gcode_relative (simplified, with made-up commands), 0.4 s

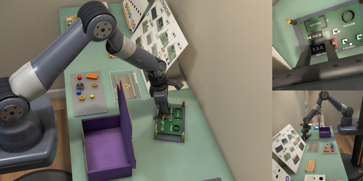R 621 114 47, 25 -9 -96, -32 -95 1, 37. Base. Camera 290 -728 1054, 16 68 -71, 98 -21 3

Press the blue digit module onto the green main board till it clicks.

G91 G1 X0.4 Y-0.7 Z-11.0 A0.0 B-0.2 C0.0 S0.2
M100 (base) -0.3 0.0 0.0
